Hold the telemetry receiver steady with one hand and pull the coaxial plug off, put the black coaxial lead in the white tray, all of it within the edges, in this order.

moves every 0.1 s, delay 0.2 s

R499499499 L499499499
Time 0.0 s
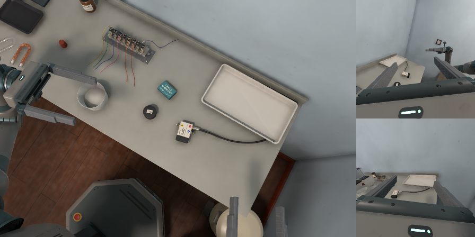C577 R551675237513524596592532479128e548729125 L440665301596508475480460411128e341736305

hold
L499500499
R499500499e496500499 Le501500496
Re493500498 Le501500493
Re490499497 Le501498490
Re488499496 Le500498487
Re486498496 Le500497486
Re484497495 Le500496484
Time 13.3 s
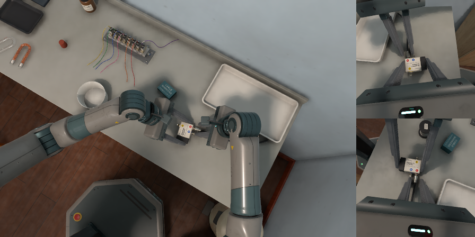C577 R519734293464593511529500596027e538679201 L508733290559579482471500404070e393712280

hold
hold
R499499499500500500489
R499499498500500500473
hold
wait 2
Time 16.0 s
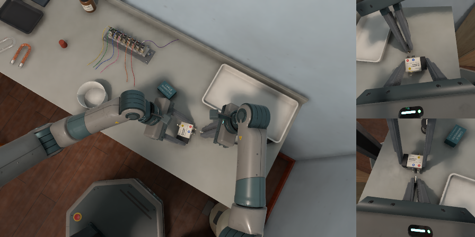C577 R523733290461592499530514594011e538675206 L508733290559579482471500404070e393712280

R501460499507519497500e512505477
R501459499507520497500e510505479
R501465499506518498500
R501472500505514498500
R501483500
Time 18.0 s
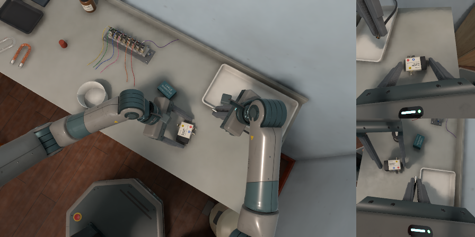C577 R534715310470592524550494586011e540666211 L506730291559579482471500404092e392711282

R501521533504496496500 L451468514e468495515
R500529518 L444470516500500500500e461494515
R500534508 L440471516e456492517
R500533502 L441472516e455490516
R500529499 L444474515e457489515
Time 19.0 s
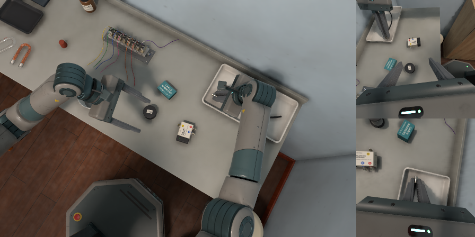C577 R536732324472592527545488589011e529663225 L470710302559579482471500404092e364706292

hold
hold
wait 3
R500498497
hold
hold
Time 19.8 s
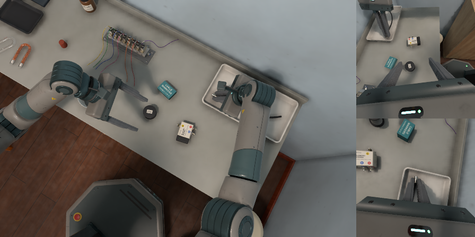C577 R536732324472592527545488589011e529663225 L470710302559579482471500404092e364706292

hold
hold
R500499498500500500510
R500499498500500500509
hold
R499498498
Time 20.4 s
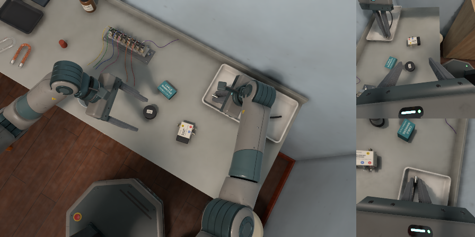C577 R536732324472592527545488589020e529663225 L470710302559579482471500404092e364706292

R499496498
R499492498
R500485497
R499475496
R497466492e510498492
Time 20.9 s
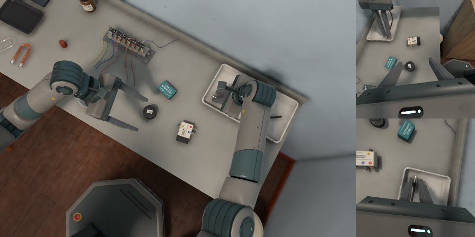C577 R536731324472592527545488589020e530663224 L470710302559579482471500404092e364706292

R494458485
R491455477500500500540
R488455471
R488460471
R490469476
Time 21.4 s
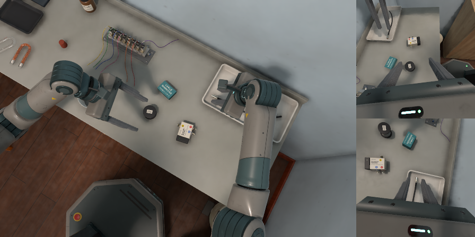C577 R533715319472592527545488589060e537664217 L470710302559579482471500404092e364706292

R493480484
R496490491
L499499499
hold
hold
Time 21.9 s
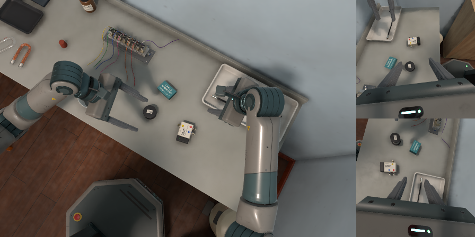C577 R531707312472592527545488589060e541664212 L470710302559579482471500404092e364706292

hold
hold
hold
hold
hold
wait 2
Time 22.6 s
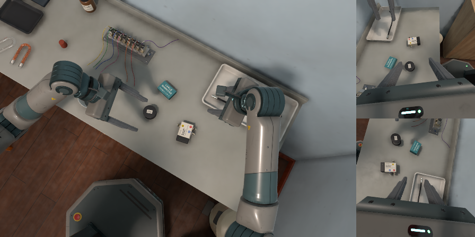C577 R531707312472592527545488589060e541664212 L469710302559579482471500404092e364706292

hold
hold
hold
hold
hold
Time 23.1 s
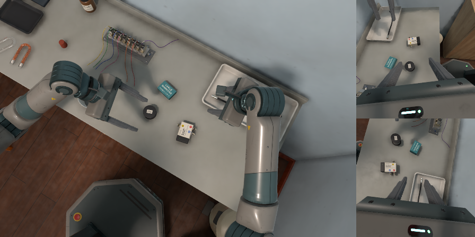C577 R531707312472592527545488589060e541664212 L469710302559579482471500404092e364706292

hold
hold
hold
hold
hold
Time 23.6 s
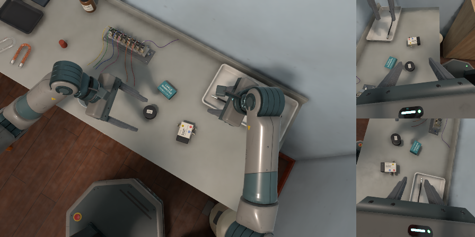C577 R531707312472592527545488589060e541664212 L469710302559579482471500404092e364706292

done
